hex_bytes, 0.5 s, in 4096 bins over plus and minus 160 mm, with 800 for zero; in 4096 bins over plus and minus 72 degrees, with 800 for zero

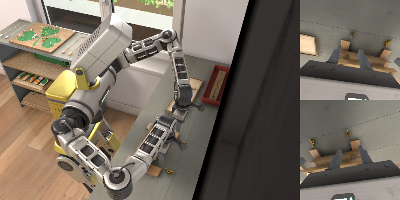R 61 986 682, -1 100 1, -43 0 -90, 50. L 144 986 854, -1 100 0, -43 0 -90, 50. Base. Camera 1115, 0 69 72, 100 0 0

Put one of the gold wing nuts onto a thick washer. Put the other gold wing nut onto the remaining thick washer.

9297CDA9A8008008008BD92A834A958008008008BD800800800
